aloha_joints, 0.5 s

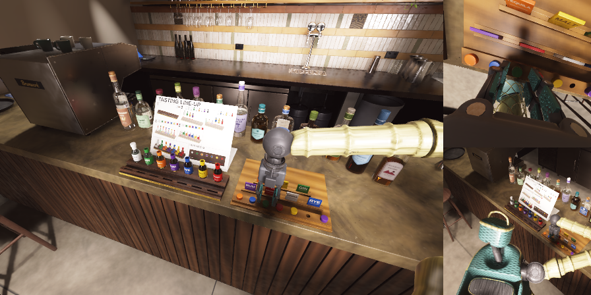R joints 122 69 55 134 95 79 -85, 523 -304 72, -1 0 -100, -57 -82 1, 40. Torso joints 672. Base. Head -16 36. Camera 134 -25 616, 78 -22 -59, -27 -96 0
[2.125, 1.204, 0.956, 2.334, 1.653, 1.383, -1.476, 0.35, 0.672, 0.000, 0.000, 0.000, -0.274, 0.631]

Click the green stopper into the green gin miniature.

[2.111, 1.199, 0.946, 2.335, 1.635, 1.367, -1.470, 0.35, 0.672, 0.000, 0.000, 0.000, -0.273, 0.631]
